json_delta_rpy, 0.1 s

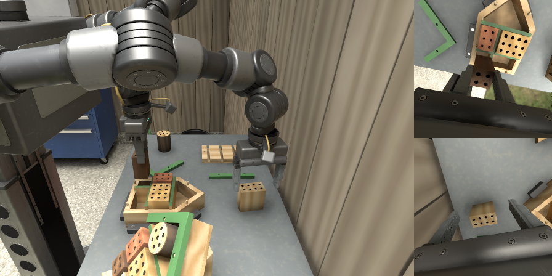R 660 -91 982, 1 0 -100, -96 -27 0, 95. L 347 -41 1011, 0 0 -100, 15 -99 0, 38. Base. Camera 590 -610 1392, -10 87 -48, 99 12 1

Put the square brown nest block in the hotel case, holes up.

{"left": {"position": {"x": 0.1, "y": 0.5, "z": -5.1}, "grip": 0.25}}
